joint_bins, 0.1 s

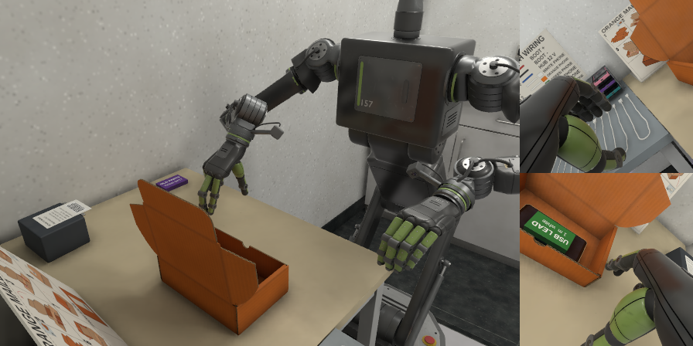R joints 38 43 -40 122 32 -93 51, 471 -195 913, 1 1 -100, 100 -3 1, 96, tips 15 -12 123, 24 105 124, 6 106 125, -10 40 66, -21 40 59. L joints 55 75 -82 136 -8 -51 88, 459 224 941, 52 -10 -85, -83 16 -53, 52, tips 15 -14 124, 21 -80 125, 4 -81 125, -12 -81 122, -27 -83 109. Torso joints 415. Base. Camera 1034 438 1402, -66 -61 -44, -67 74 -2

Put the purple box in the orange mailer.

118 145 139 130 139 140 123 255 128 128 128 128 128 128 128 128 128 128 128 128 128 128 128 128 128 128 128 128 128 128 138 128 128 128 128 128 128 128 128 128 128 128 128 128 128 128 128 128 128 128
